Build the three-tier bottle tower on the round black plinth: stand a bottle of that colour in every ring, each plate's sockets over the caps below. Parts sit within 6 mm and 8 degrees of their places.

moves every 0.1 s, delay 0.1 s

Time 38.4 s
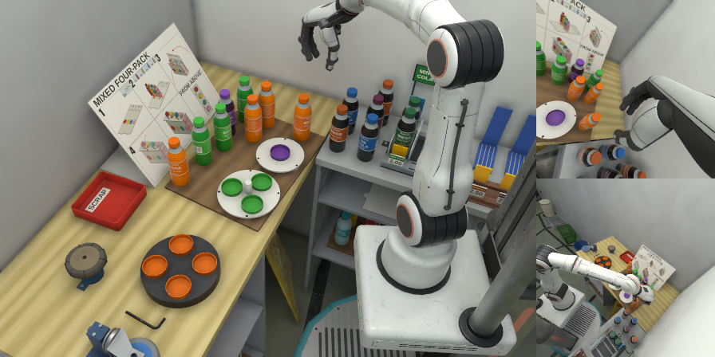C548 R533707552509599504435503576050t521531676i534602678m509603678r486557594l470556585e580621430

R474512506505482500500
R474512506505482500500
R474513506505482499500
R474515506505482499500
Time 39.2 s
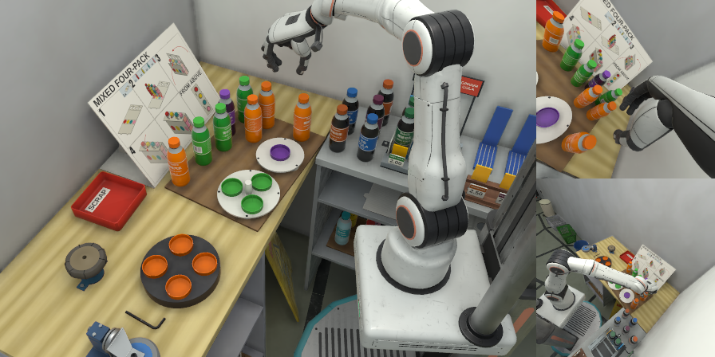C548 R511719559507597524405498532050t521531676i534602678m509603678r486557594l470556585e573626445

R478516505506486500500
R481514504505488500500
R486511502505491500500
R490507502504494501500
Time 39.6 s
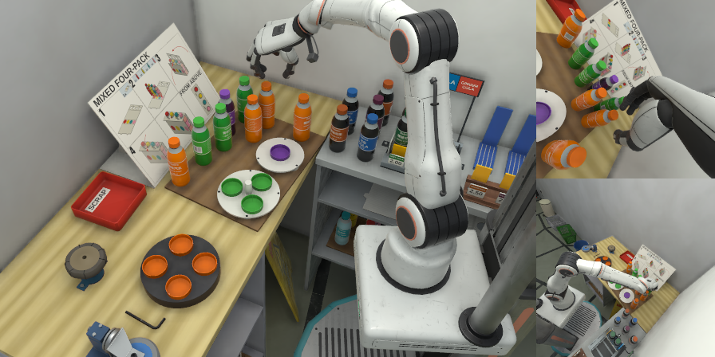C548 R502726562503594533401498514050t521531676i534602678m509603678r486557594l470556585e569629451

R494504500502496501500
R497502500501497501500
hold
R500500499500500500500
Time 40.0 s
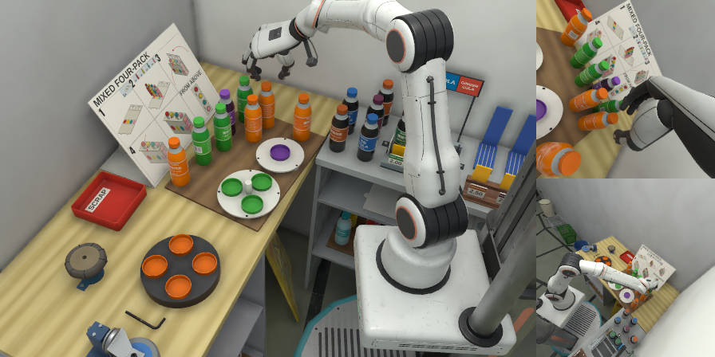C548 R500727563500594535400497509050t521531676i534602678m509603678r486557594l470556585e569630452

hold
R500499498
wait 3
R501498498
hold
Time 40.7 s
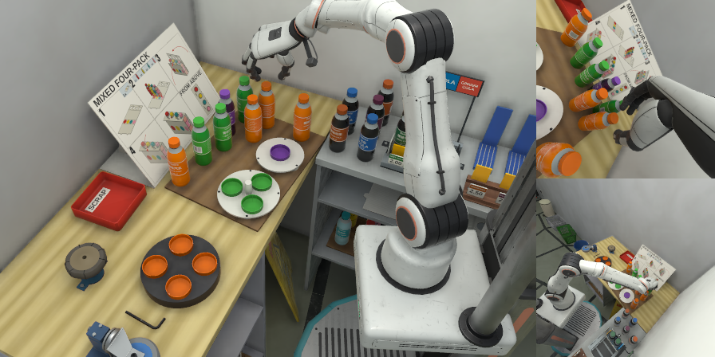C548 R500727563501594535400497509050t521531676i534602678m509603678r486557594l470556585e569630452

hold
hold
R498505498t500503500i500496500m500497500
R496512497t501504500i500497500m500498500
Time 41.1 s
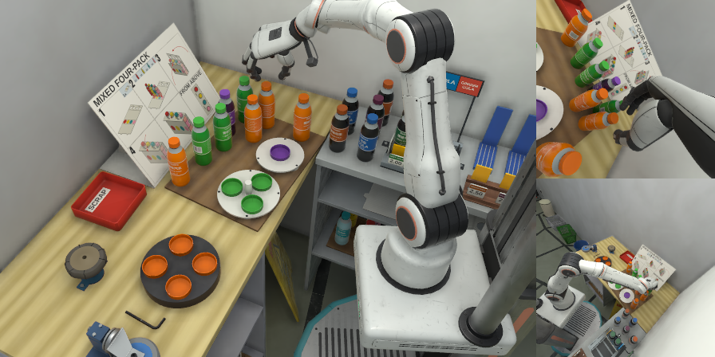C548 R500729562501594535400497510047t521532677i534600678m509601678r486557594l470556585e569630452

R496519497t501512498i499494499m500495499r500500497l500500497
R498520498t500501500i500498500m500499500r499500500l501500500
R500518498i500501500m500499500r500500501l500500501
R501512498i500502500r500500502
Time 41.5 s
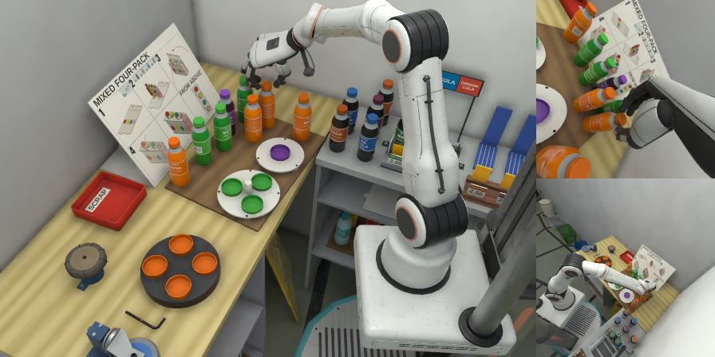C548 R499736562501594535400497510041t521536676i534598678m509599678r486557593l470556584e567631455

R501505498i500501500
R500501499
hold
Rt500503500i500498500m500498500
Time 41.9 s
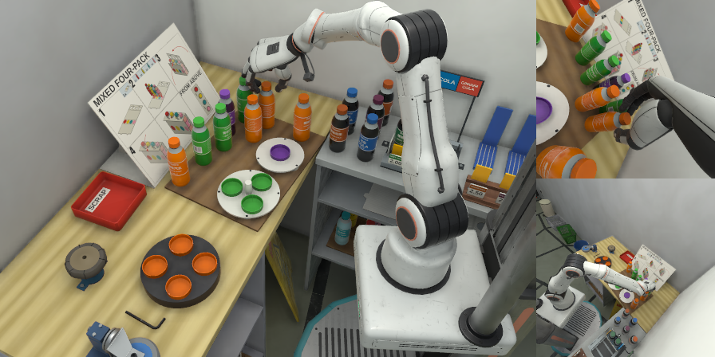C548 R499738562501594535400497509043t521535676i534599678m509599678r486557594l469556585e567632455

Rt500508500i500492500m500492500
Rt500512500i500488500m500489500
Rt500511500i500488500m500488500
Rt500510500m500502500
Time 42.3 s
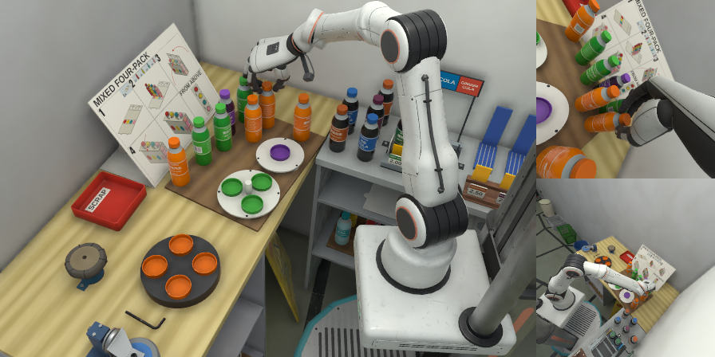C548 R499738562501594535400497509024t521543677i534588679m509589679r486557594l469556585e567632455

Rt501507497i499498498m500498498r500500498l501500498
Rt502517494i498494497m500493496r500500496l501500496
Rt503519492i498490495m500488495r500500496
R501497499t502514495i499491497m500491497r500500496l501501496
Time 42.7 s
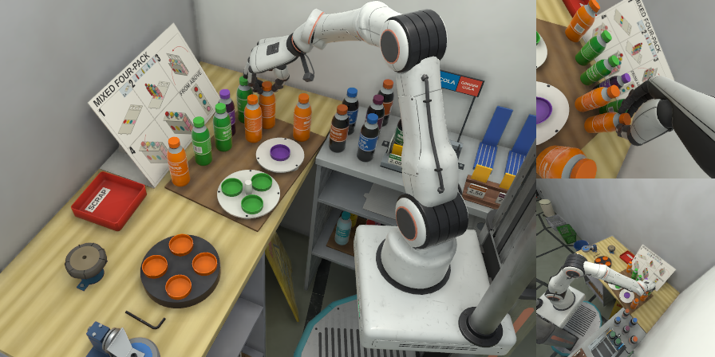C548 R499738562501594535400497509022t522546676i534589678m509590677r486557590l470556582e567632455

R501493499t502516495i498489497m500490497r500500496l501501496
R500486499t501517495r500500496
R500479499t501519494r500501496l500501497
R500475499t501522494i498488497m499489496r500501496l500501497
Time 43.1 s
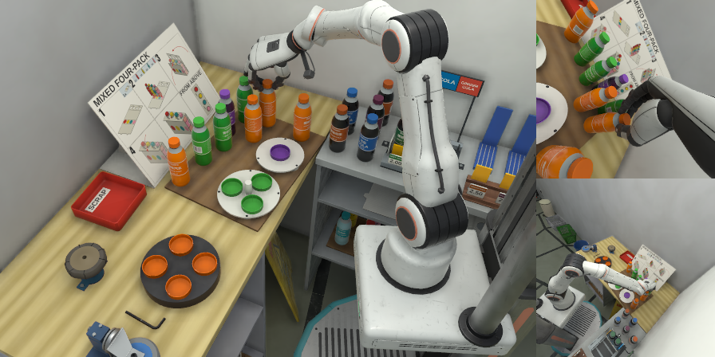C548 R499734562501594535400497509022t522545676i533588678m509589677r486557586l470557577e568631454

R500479499t502525492i498487496m499488495r499501496l500501497
R500485499r499501496l500501497
R500493499t501524492l500501497
Rr500502498l500501498
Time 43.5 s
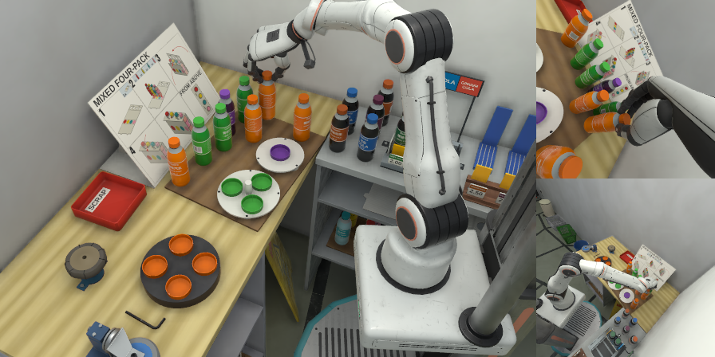C548 R499727562501594535400497509021t522546676i534588678m508589677r486558581l469559573e568630452

hold
R501498498
R501497498r499502499
R500491498
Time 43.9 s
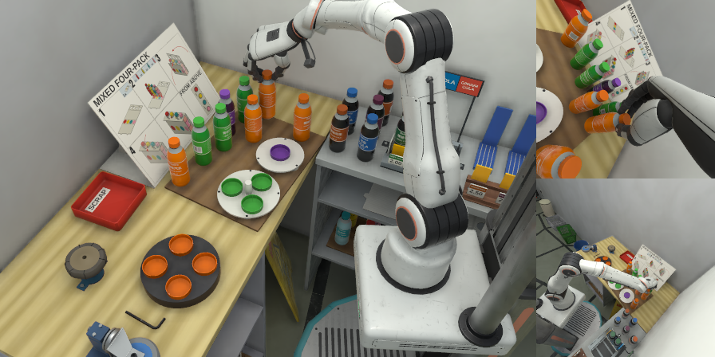C548 R499727562501594535400497509021t522546676i534588678m508589677r486560580l469559572e568630452

R500484499
R500472499
R501462499500499500500
R501451499500497500500
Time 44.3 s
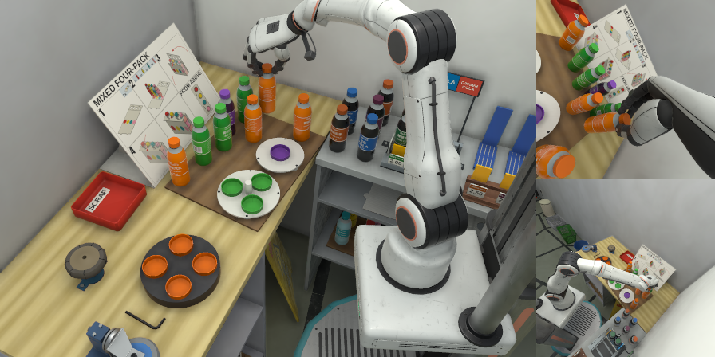C548 R499714562500594535400497508021t522546676i534588678m508589677r485561579l469559572e569628449

R500447498500495500500
R497445494500493500500
R494448486500493500500
R488460472499493500500
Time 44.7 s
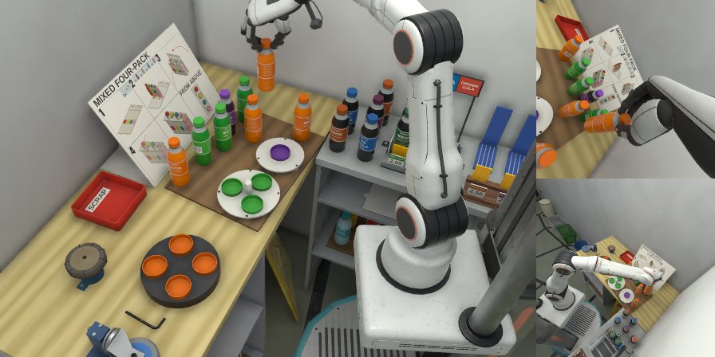C548 R497694559497593535400497500021t522546676i534588678m508589677r485561579l469559572e571626446

R482474460499492500500
R478490453500492500500
R477501450500492500500
R476508449499492500500
